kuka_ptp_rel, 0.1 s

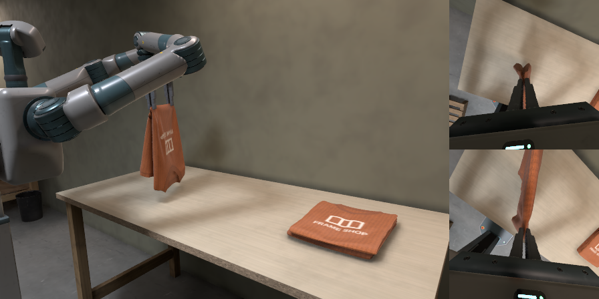R joints 119 33 -84 109 -63 101 50, 500 -127 429, 5 0 -100, 50 -87 3, 6. L joints 113 3 -87 54 104 -104 -97, 700 -12 430, 6 0 -100, 50 -87 3, 7. Torso joints 707. Base. Camera -352 -1208 503, 76 62 -19, 63 -78 -3

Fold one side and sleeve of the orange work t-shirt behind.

R: PTP_REL {A1 0.21, A2 0.43, A3 -1.00, A4 -1.13, A5 -1.12, A6 -0.44, A7 -5.46}
R: GRIP(4.6)
L: PTP_REL {A1 0.10, A2 0.78, A3 -0.25, A4 0.78, A5 -0.31, A6 0.64, A7 3.40}
L: GRIP(7.7)
